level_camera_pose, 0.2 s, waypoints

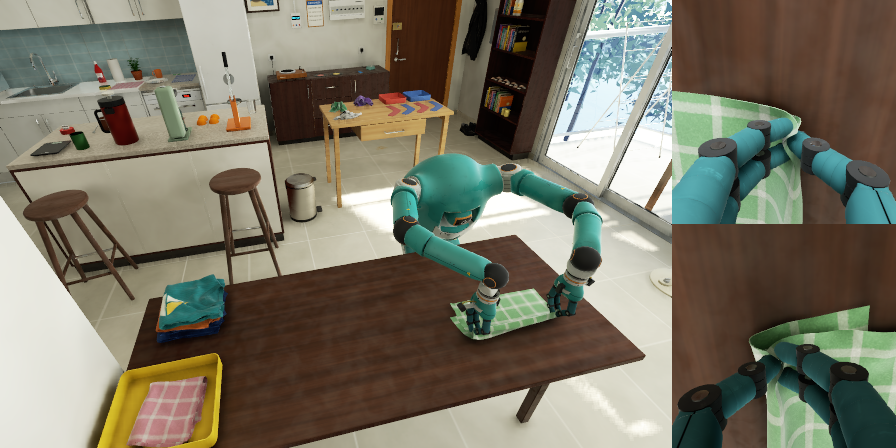R 402 918 702, -2 100 4, -20 -4 98, 0, tips 0 -11 146, 12 1 147, -12 1 147. L 688 918 763, -1 100 5, 20 5 -98, 0, tips 0 11 146, 12 -1 147, -12 -1 147. Base. Camera 959, -3 58 82, 100 5 0
R601729425498600504480496598000t500500500i500500500m500500500 L672730441499600505520505402000t500500500i500500500m500500500 B500500500

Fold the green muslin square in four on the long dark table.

R601717428500600494480505598000t500513494i500491496m500490495 L672717443501600495520495402000t500487494i500510495m500509496 B500499500
